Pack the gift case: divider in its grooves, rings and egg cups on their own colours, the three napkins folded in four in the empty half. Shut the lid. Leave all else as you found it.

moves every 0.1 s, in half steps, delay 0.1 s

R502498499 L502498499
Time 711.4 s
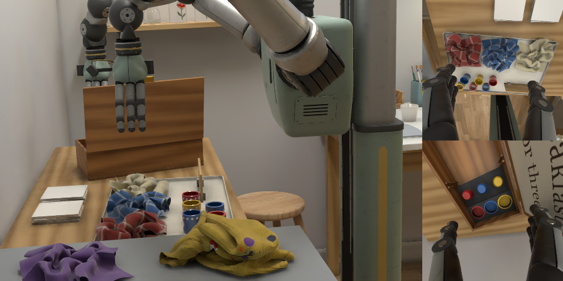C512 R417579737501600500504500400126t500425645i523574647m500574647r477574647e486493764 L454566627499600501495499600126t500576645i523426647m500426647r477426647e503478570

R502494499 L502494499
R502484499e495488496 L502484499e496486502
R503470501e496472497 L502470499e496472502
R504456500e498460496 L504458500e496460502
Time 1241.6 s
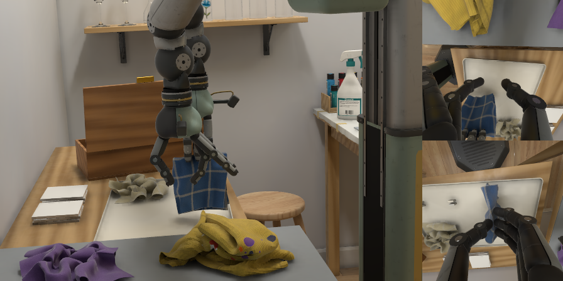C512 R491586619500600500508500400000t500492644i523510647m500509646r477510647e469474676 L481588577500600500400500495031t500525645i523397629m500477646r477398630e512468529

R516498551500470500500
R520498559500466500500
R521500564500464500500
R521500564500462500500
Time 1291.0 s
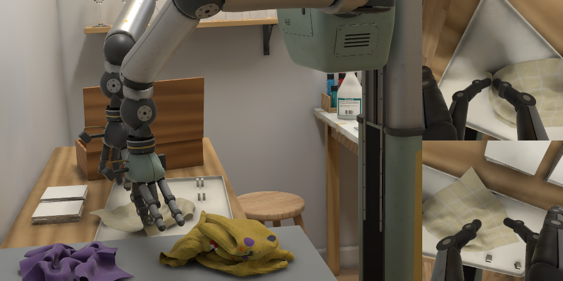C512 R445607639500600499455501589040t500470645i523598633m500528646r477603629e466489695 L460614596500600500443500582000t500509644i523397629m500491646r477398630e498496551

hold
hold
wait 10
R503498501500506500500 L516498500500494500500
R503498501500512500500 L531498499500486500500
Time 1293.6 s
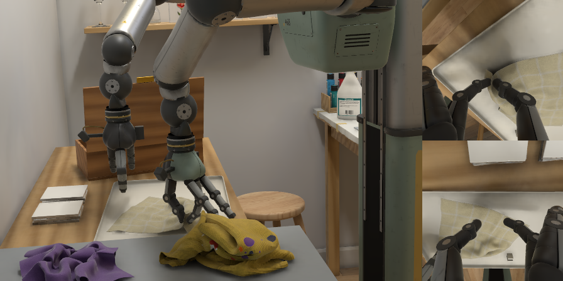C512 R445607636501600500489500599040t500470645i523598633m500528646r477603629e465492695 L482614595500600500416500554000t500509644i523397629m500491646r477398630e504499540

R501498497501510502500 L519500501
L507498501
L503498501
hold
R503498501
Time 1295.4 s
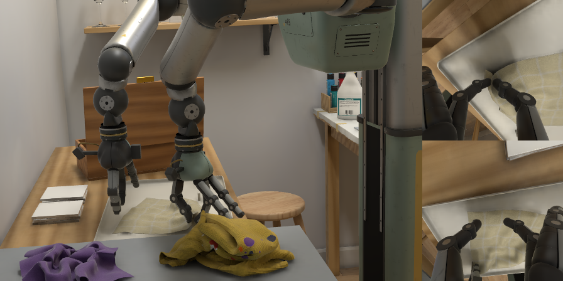C512 R445613613501600501505499600040t500470645i523598633m500528646r477603629e470502672 L485615595500600500413500549000t500509644i523397629m500491646r477398630e505500538

R501520486
R502520490
R501518497
R502514499
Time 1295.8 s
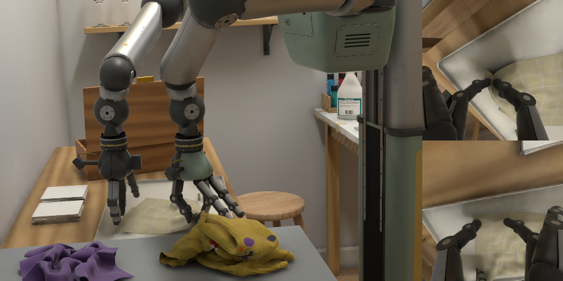C512 R445618609500600501506499600040t500470645i523598633m500528646r477603629e472506667 L485615595500600500413500549000t500509644i523397629m500491646r477398630e505500538

R503510501
R503506501
R501504502
hold
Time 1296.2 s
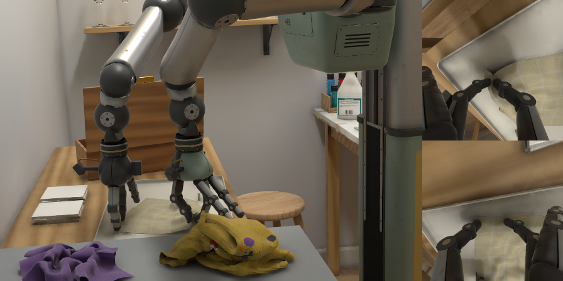C512 R445620609500600501506499600040t500470645i523598633m500528646r477603629e473508666 L485615595500600500413500549000t500509644i523397629m500491646r477398630e505500538

hold
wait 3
R500496504
hold
R502498504
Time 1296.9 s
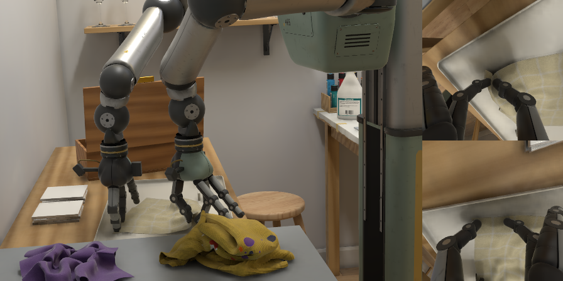C512 R445621609500600501506499600040t500470645i523598633m500528646r477603629e473508666 L485615595500600500413500549000t500509644i523397629m500491646r477398630e505500538

hold
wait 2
R501500502
hold
hold
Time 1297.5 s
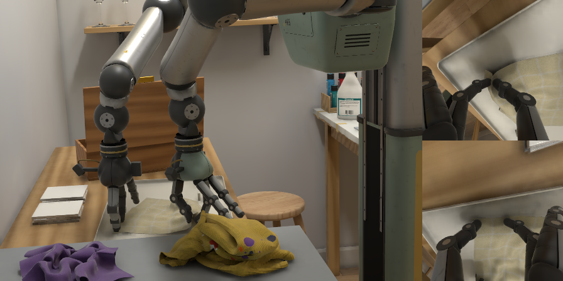C512 R445621609500600501506499600040t500470645i523598633m500528646r477603629e473508666 L485615595500600500413500549000t500509644i523397629m500491646r477398630e505500538

hold
R504500503
R504502503
hold
L501498502
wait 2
R502502504
hold
R502504504
hold
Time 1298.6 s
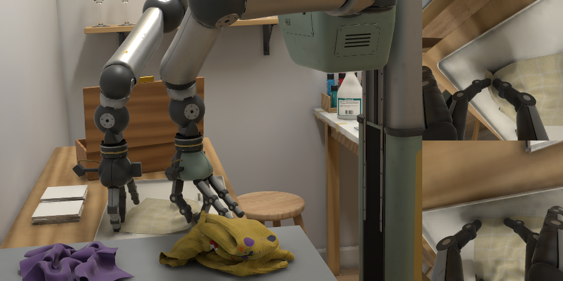C512 R445621609500600500506500600040t500470645i523598633m500528646r477603629e473508666 L485615595500600500413500549000t500509644i523397629m500491646r477398630e505500538

hold
Rt500506502m500496501
Rt500508501
Rt500509501m500496501
Rt500510499m500495500
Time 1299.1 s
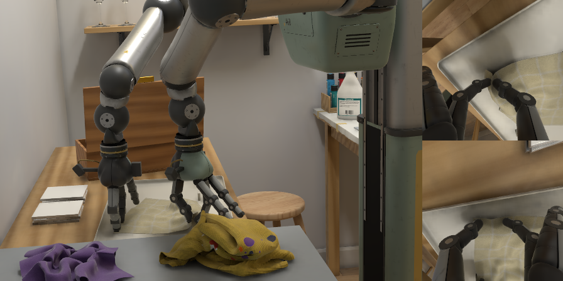C512 R445621609500600500506500600033t500474646i523598633m500525647r477603629e473508666 L485615595500600500413500549000t500509644i523397629m500491646r477398630e505500538

Rt500511499m500494500
Rt500511499m500494500
Rt500510499m500494500
R504504503t500510498m500494499
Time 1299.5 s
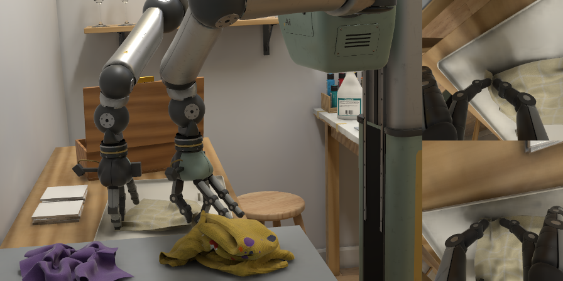C512 R445621609500600500506500600016t500486645i523598633m500519647r477603629e473508666 L485615595500600500413500549000t500509644i523397629m500491646r477398630e505500538

Rm500494499
Rm500494499
hold
hold
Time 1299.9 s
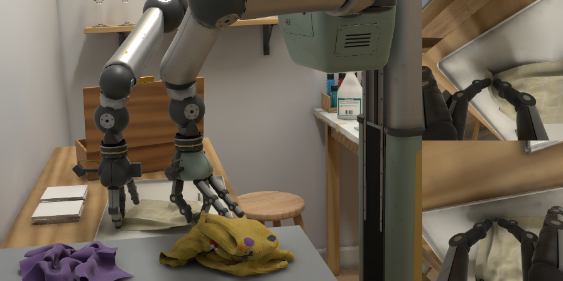C512 R445621609500600501506499600008t500490644i523598633m500516647r477603629e473508666 L485615595500600500413500549000t500509644i523397629m500491646r477398630e505500538

Rm500494499
hold
hold
Rm500494499
hold
Rm500493499
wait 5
R503502501m500493499
R503500501
R504498503
R504494503m500492498
R504490503
R504486503m500491497
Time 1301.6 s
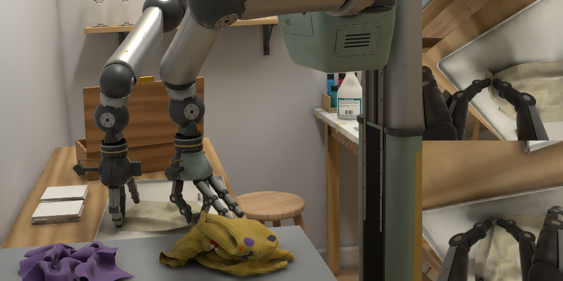C512 R445620609500600501506499600006t500490644i523598633m500514647r477603629e473508666 L485615595500600500413500549000t500509644i523397629m500491646r477398630e505500538

R504484503
R502486504m500494498
R502488504
R504490503
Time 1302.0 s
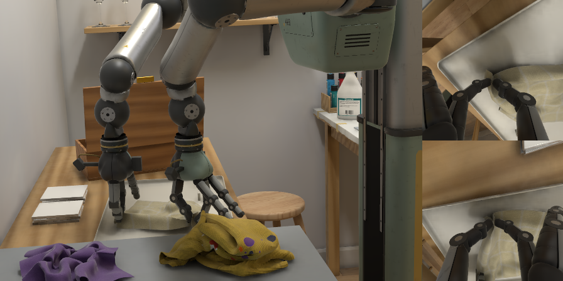C512 R445618610500600501506499600000t500492644i523598633m500510646r477603629e472506667 L485614595500600500413500549000t500509644i523397629m500491646r477398630e505500538

R503492501
R501494502
hold
hold
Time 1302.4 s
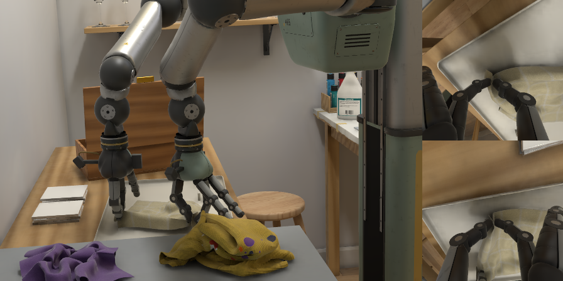C512 R445616610500600501506499600000t500492644i523598633m500510646r477603629e472505668 L485615595500600500413500549000t500509644i523397629m500491646r477398630e505500538

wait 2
R507484512500506500500 L503482501498504501500
R511468521500514500500 L504464503498510501500
R512462527498518501500 L502458504500512500500e502466499
R514464526497518499500 L504460503500512500500
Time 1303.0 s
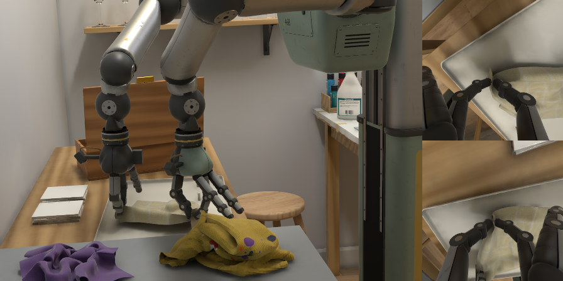C512 R446613612500600501511499599000t500492644i523598633m500510646r477603629e470503671 L485611595500600500415500552000t500509644i523397629m500491646r477398630e505497538

R514464526499518498500 L504458503500514500500
R516462525499518498500 L504456503499514498500
R521462527502520499500 L506456503499514498500
R523462526502520499500e493478529 L508456502501516497500
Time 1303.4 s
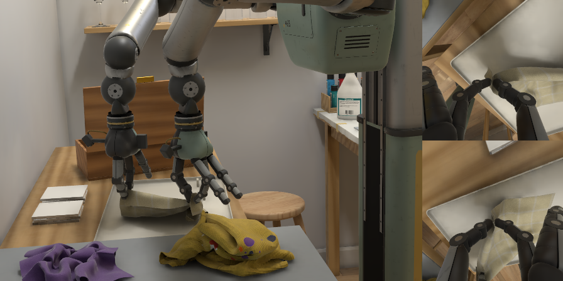C512 R449606617500600500524500597000t500492644i523598633m500510646r477603629e467498680 L486602596500600500420500561000t500509644i523397629m500491646r477398630e506490537

R526462527501522497500e494474531 L509454504501518497500
R529462528499522498500e496478534 L509454504499518498500
R529464528501522497500e496486534 L509454504499518498500
R527462529501522497500e497488533 L509452504501518497500
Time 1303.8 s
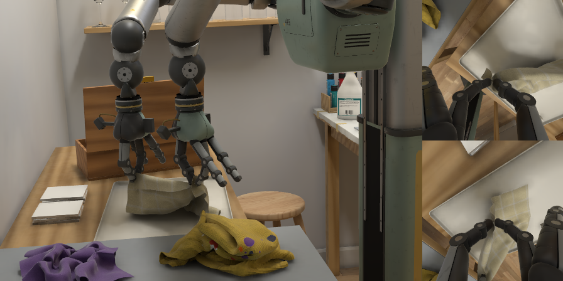C512 R454598622501600500540500592000t500492644i523598633m500510646r477603629e466493688 L487593596501600500429501570000t500509644i523397629m500491646r477398630e507483537

R528460526501524497500e499474528 L509452504501518497500
R530460527501524497500e502464524 L510454502501518497500
R532462526501524497500e503466526 L511456503501520497500
R535464527501526497500e504466525 L511456503501520497500
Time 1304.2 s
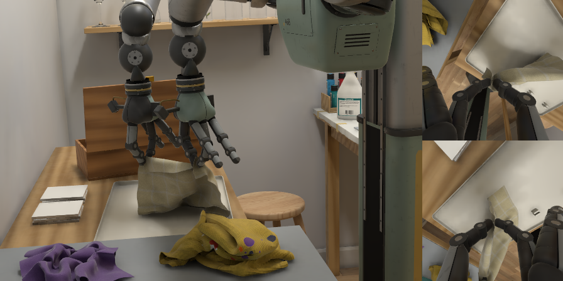C512 R460589628502600500555499583000t500492644i523598633m500510646r477603629e466487695 L489582597503600500439502579000t500509644i523397629m500491646r477398630e510476536

R539464527502528495500e506464520 L514456504501520497500
R544466526502528495500e505474522 L516458505502520495500
R550466525503530494500e503486523 L516460505502520495500
R549466524503532494500e506478520 L516462505502520495500
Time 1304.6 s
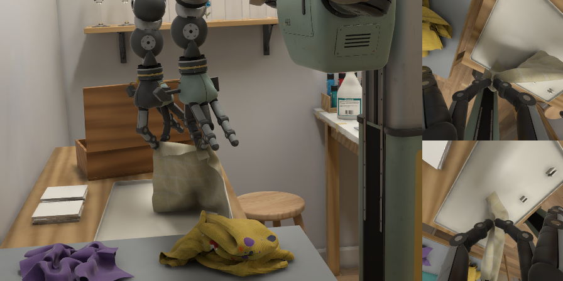C512 R468582634505600500571496570000t500492644i523598633m500510646r477603629e467480701 L492573597505600500452502588000t500509644i523397629m500491646r477398630e513470535

R551468523503534494500e509466520 L518462504502522495500
R551470523503532494500e507476521 L518462504503522494500
R553470522503532494500e505486522 L518466504502520492500
R552472520503532494500 L517468502501520493500
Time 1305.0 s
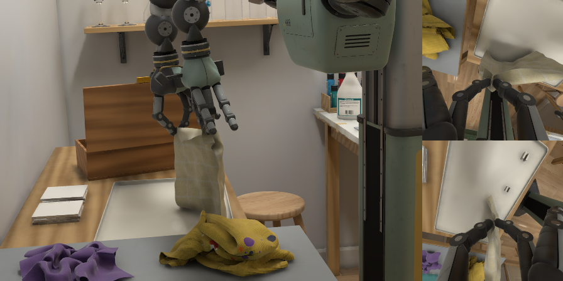C512 R479575639509600501586491550000t500492644i523598633m500510646r477603629e469474706 L495565598509600501467502594000t500509644i523397629m500491646r477398630e515465535

R555476518502530492500 L517472502502520492500
R554478516504530491500 L520476503503518494500
R555482514505530493500 L520480503503516494500
R556484511505528493500 L519482501502516492500
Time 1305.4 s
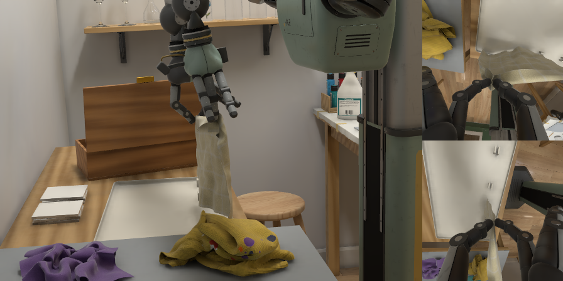C512 R491569643515599501595486529000t500492644i523598633m500510646r477603629e469473711 L499559599514599501481502598000t500509644i523397629m500491646r477398630e517461535

R556484511504528491500 L517484502502518492500
R553486510504526491500 L517484502502516492500
R534492509504516495500 L512490501502510495500
L504496500
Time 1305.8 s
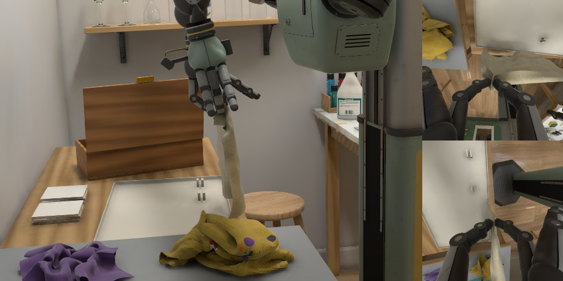C512 R502566645520598500598480507000t500492644i523598633m500510646r477603629e469474713 L503556599520598501494500600000t500509644i523397629m500491646r477398630e518459535

hold
hold
hold
hold
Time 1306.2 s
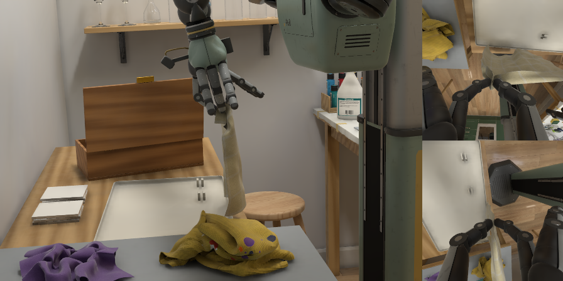C512 R503566645521598501598479505000t500492644i523598633m500510646r477603629e469474712 L503555599521598501496500600000t500509644i523397629m500491646r477398630e518459535

R504500500
hold
hold
hold
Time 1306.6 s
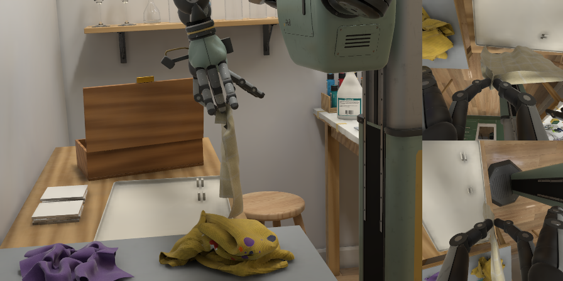C512 R504566645521598501598479505000t500492644i523598633m500510646r477603629e469474712 L503555599521598501496500600000t500509644i523397629m500491646r477398630e518459535

hold
hold
hold
hold
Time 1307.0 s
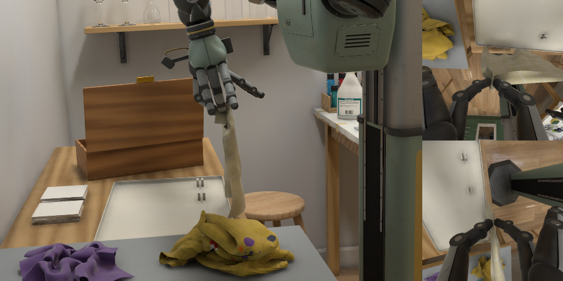C512 R504566645521598501598479505000t500492644i523598633m500510646r477603629e469474712 L503555599521598501496500600000t500509644i523397629m500491646r477398630e518459535

hold
hold
hold
hold
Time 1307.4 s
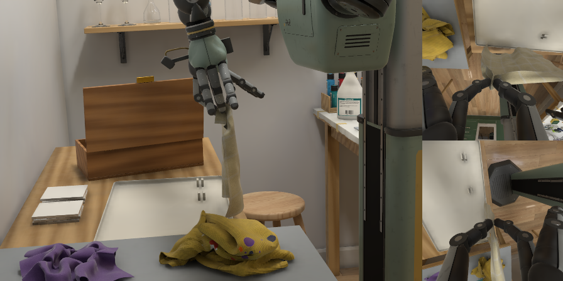C512 R504566645521598501598479505000t500492644i523598633m500510646r477603629e469474712 L503555599521598501496500600000t500509644i523397629m500491646r477398630e518459535

hold
hold
hold
hold
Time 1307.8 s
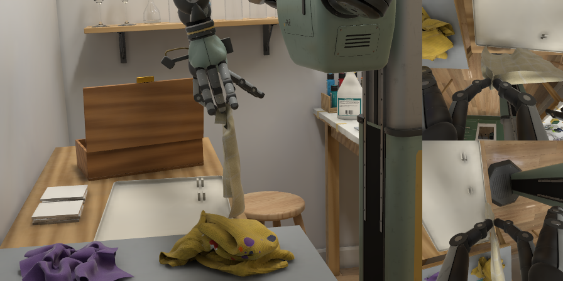C512 R504566645521598501598479505000t500492644i523598633m500509646r477603629e469474712 L503555599521598501496500600000t500509644i523397629m500491646r477398630e518459535

hold
hold
hold
hold
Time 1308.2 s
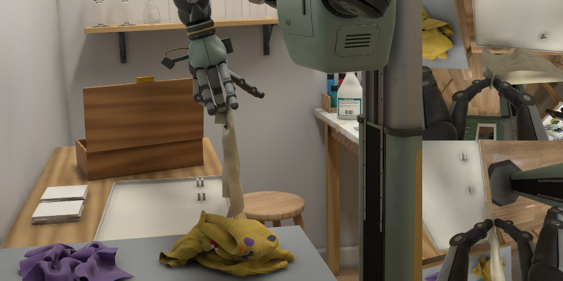C512 R504566645521598501598479505000t500492644i523598633m500509646r477603629e469474712 L503555599521598501496500600000t500509644i523397629m500491646r477398630e518459535

hold
hold
hold
hold
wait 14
